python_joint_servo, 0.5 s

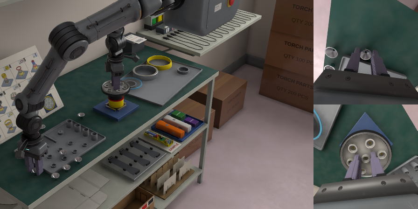R joints 74 -10 -114 81 -66 -13 129, 335 100 128, 1 0 -100, -79 61 -1, 27. L joints 57 73 -119 69 -29 9 16, 281 633 27, 0 1 -100, 98 19 0, 30. Torso joints 592. Base. Camera -791 1467 1125, 47 -71 -53, -82 -57 4
right.servo_j([1.288, -0.177, -1.997, 1.409, -1.160, -0.226, 2.255])
right.gripper.move(0.027)
left.servo_j([0.996, 1.270, -2.079, 1.208, -0.509, 0.150, 0.271])
left.gripper.move(0.030)
torso.move(0.592)
base.move(0.000, 0.000, 0.000)

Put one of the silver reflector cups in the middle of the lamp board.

right.servo_j([1.346, -0.133, -1.977, 1.504, -1.184, -0.207, 2.272])
left.servo_j([1.069, 1.351, -2.059, 1.331, -0.592, 0.090, 0.252])
left.gripper.move(0.027)
